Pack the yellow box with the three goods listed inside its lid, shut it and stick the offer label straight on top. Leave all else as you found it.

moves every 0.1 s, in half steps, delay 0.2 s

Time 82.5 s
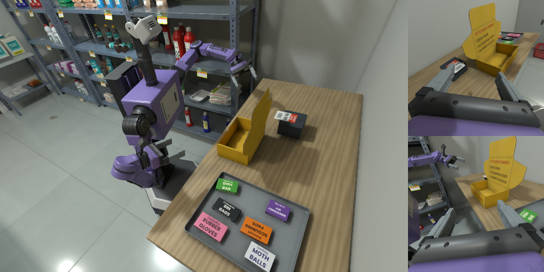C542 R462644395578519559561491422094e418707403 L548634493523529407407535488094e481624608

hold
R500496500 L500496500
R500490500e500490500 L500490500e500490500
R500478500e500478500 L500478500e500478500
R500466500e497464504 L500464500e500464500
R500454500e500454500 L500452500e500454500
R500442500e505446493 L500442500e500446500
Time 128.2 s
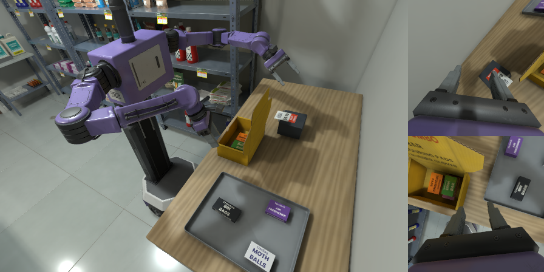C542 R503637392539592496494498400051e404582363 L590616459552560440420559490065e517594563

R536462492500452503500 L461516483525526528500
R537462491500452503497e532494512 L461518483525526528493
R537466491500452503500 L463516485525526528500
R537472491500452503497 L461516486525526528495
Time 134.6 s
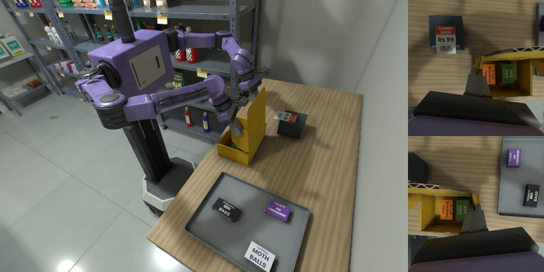C542 R526638400540590482464498407002e428581375 L553638446535590473436502423002e521594544

R480518520489530470500 L474518507479470476500
R476522521485522465500 L471522510476478470500
R473526518481512463500 L469526514475488466500
R472530517480506462500 L472530517475494463500
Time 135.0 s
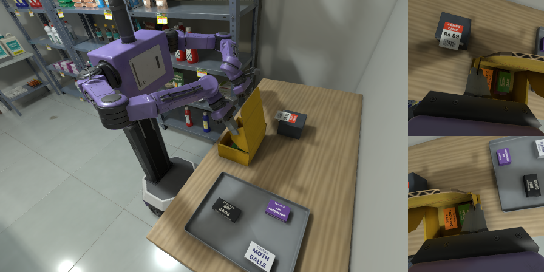C542 R524640403549582469445501416002e428582375 L549640447550582472453499412002e521596545

R472532514477500462500 L475532517477500462500
R474534513477498462500 L476534516478502460500
R475536511475498463500 L479534516480502459500
R477536510475498463500 L481536514481502461500
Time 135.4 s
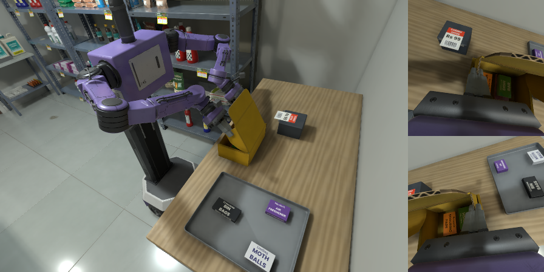C542 R519645406565563458443503418002e426584374 L545645449568563463455496411002e519601552

R481534509476496467500 L484534512482504462500
R484530506480496472500 L487530512485504468500e484538509
R490520504487498482500 L491520508491502478500
hold
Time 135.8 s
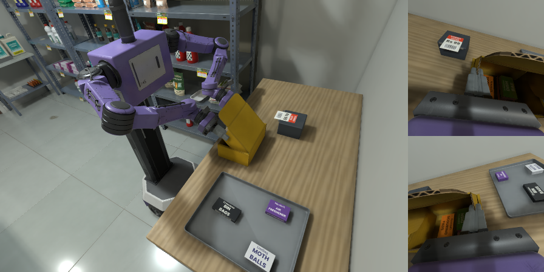C542 R516651408577542452446503416002e428588375 L541651451579541455452497412002e517607555

hold
hold
hold
L500500500500500500516
hold
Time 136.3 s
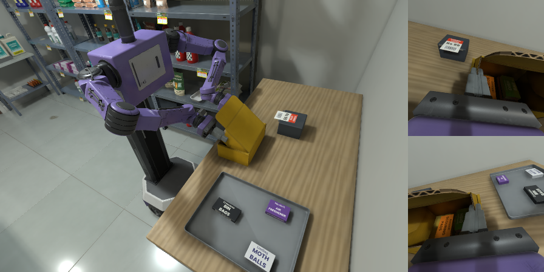C542 R515652409580535451447502415002e430590376 L540653452581534453451498413002e515610556

hold
hold
L490494506
L471486518
L468476539501500504500
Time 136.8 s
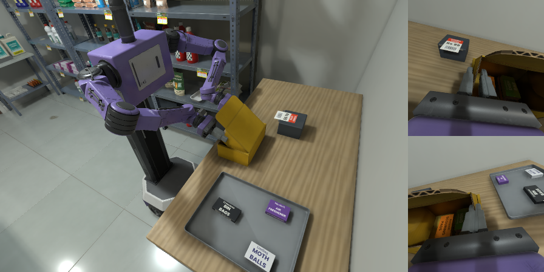C542 R515652409580535451447502415002e430590376 L540653452581534453451498413018e515610556

L480470565508500512500
L513468582513500521503
L546468582518500527500
L569476559521500532512
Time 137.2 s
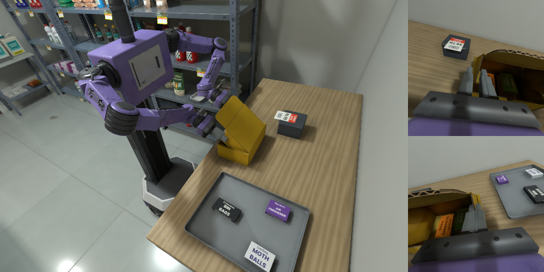C542 R515652409580535451447502415002e430590376 L536650458580537453451497413018e514607561

L579486523523500538500
L579494484523502541514
L576500454523502541500e531486441
L573502438523502541514
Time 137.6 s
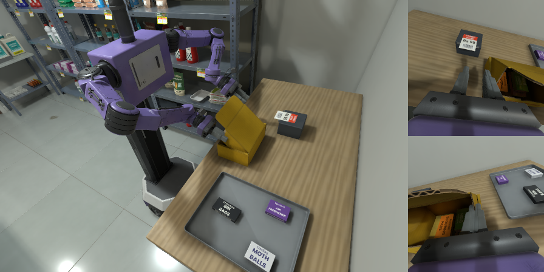C542 R515652409580535451447502415002e430590376 L544646469574553458451499413033e512597573

L571506432525502540500
L566508423525502540514
L556512410523502538500
L532520394519502534505
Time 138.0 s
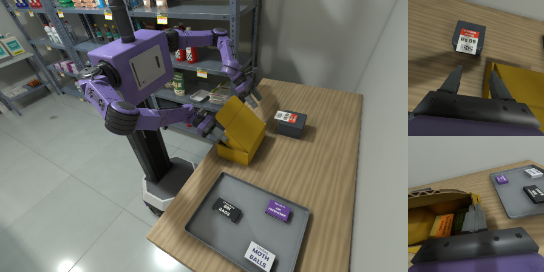C542 R515652409580535451447502415002e430590377 L558646462558574466450500413061e518595561

L503528383515502526500
L473536382510500518500
L455538385
L449542401
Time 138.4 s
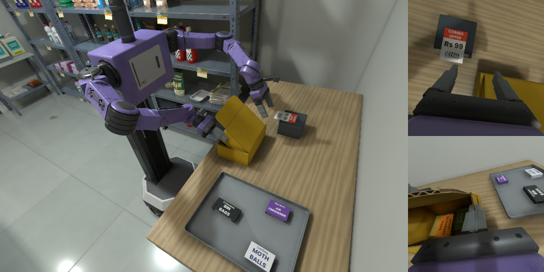C542 R515652409580535451447502415002e430590377 L566648446540589476449500414080e521593536

L458544422
L472546447
L489548470
L500548484
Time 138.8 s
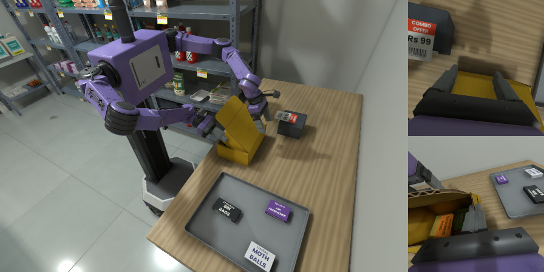C542 R515652409580535451447502415002e430590377 L559656425534592480449500414080e518596517

L505548493
L504538496
hold
L499510499
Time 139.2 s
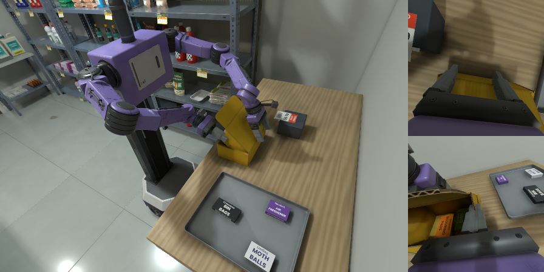C542 R515652409580535451447502415002e430590376 L558664421535592480449500414080e515600512

L500506500
hold
hold
R500502500500500500516
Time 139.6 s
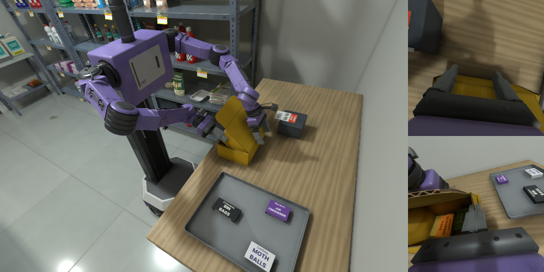C542 R515652409580535451447502415002e430590376 L558666421535591480449501414080e514601511

hold
R501500501
hold
R490494506
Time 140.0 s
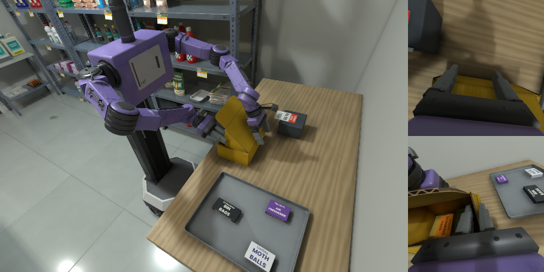C542 R515653409580535451447502415018e430590376 L558666421535591480449500414080e514601511

R469486517
R445470519501500504500
R427448508506498513500
R425426505511498522496
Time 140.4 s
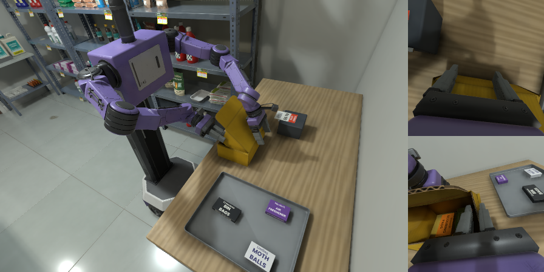C542 R512651410580535451447502415018e430589376 L558667421535592480449500414080e514601511

R434406516514496528500
R461398543513496526496
R490402570510498523500
R524420591506498516497
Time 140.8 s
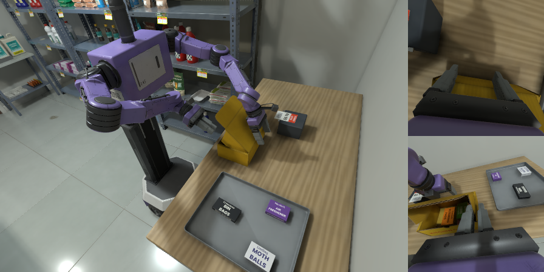C542 R500639412575548455448501414010e422580371 L558667421535592480449500414080e514601511

R552444601504500510500
R565468592501500504497
R560482577
R545494551
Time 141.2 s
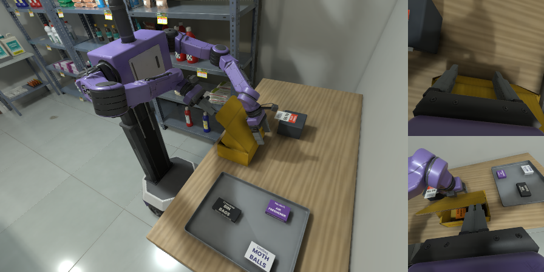C542 R504626427571556457449499414000e428571376 L558667421535592480449500414080e514601511

R528510523
R515522502
R506530498
R499530501
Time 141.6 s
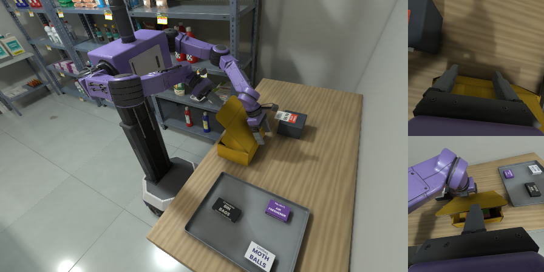C542 R511625435571556457449499414000e438571386 L558667421535592480449500414080e514601511

R493532504
R493540504
R493552504e507532502
R497564503501500501500
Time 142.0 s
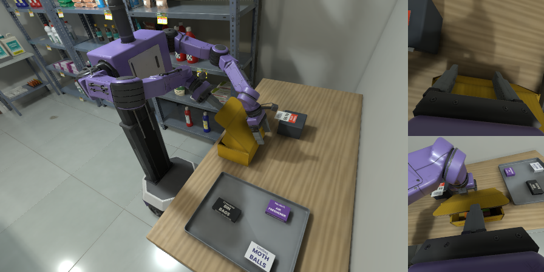C542 R510630436571556457449500414000e439573386 L558666421535591479449500414080e514601511

R503572497503500503500
R515576490502500506500
R524574484504500507500
R531566481504500507500
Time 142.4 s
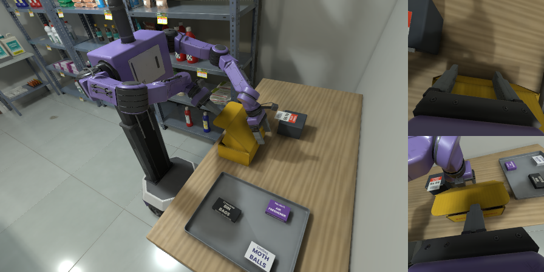C542 R509639437571557458449500414000e441578387 L559666421536591479449500414080e514601511

R538560477505500506500
R543552473504500504500 L497506500499500496500
R544546472502500506500 L499506499496500493500
R534536478502500506500 L501504499490500482500
